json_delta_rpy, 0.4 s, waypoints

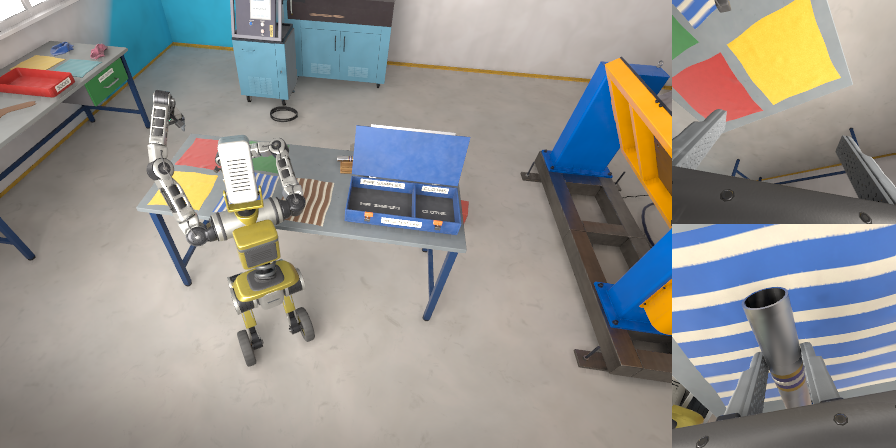R 399 -38 55, -15 -23 -96, 83 -55 0, 33. L 477 201 423, 33 9 -94, -26 97 0, 110. Base. Camera -1138 159 1386, 61 -31 -73, -43 -90 2

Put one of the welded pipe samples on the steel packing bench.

{"right": {"position": {"x": -0.1, "y": 0.5, "z": -10.6}, "grip": 0.22}, "left": {"position": {"x": -0.2, "y": 0.2, "z": 0.1}}, "base": {"forward": -0.1, "left": 0.0, "turn_left": 0.0}}
